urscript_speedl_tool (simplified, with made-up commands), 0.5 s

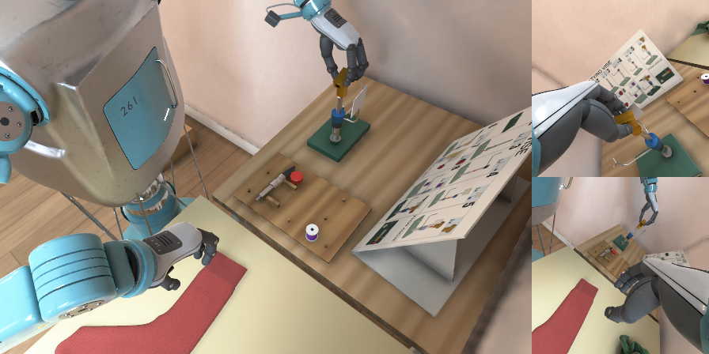R -155 531 231, 0 100 0, 65 0 76, 41, tips 15 19 124, 24 74 126, 6 75 125. L 131 505 644, 14 98 -15, -76 21 62, 17, tips 14 -30 124, 24 -61 126, 6 -62 125. Base. Camera 1507, -5 79 60, 100 7 0

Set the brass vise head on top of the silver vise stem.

right: speedl(in_tool([0.000, 0.000, 0.000, 0.00, 0.00, 0.00]), a=5)
right: rq_move(147)
right: set_thumb([0.000, 0.000, 0.000])
right: set_index([0.000, 0.000, 0.000])
right: set_middle([0.000, 0.000, 0.000])
left: speedl(in_tool([0.001, 0.004, 0.022, -0.03, 0.04, -0.03]), a=5)
left: rq_move(249)
left: set_thumb([0.000, 0.000, 0.000])
left: set_index([0.000, 0.000, 0.000])
left: set_middle([0.000, 0.000, 0.000])
set_base([0.000, 0.000, 0.000])
